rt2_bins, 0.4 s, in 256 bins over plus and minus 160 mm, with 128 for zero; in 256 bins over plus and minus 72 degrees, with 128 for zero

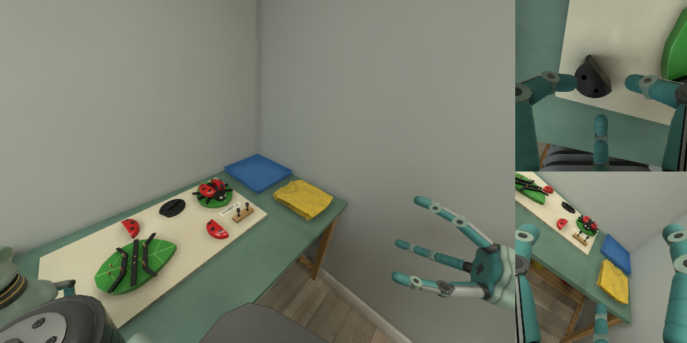R 424 -119 293, 23 97 -12, 96 -20 18, 142, tips 0 -82 147, 71 41 147, -71 41 147. L 12 524 72, 0 1 -100, 86 51 0, 61, tips 0 38 140, 33 -19 140, -33 -19 140. Base. Camera 99 42 584, 75 40 -53, 47 -88 0

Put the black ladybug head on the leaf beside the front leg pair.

0 129 128 128 128 128 128 0 128 128 128 128 128 128 128 128 128 119 127 118 127 128 135 147 128 128 128 128 128 128 128 128 128 128 128 128
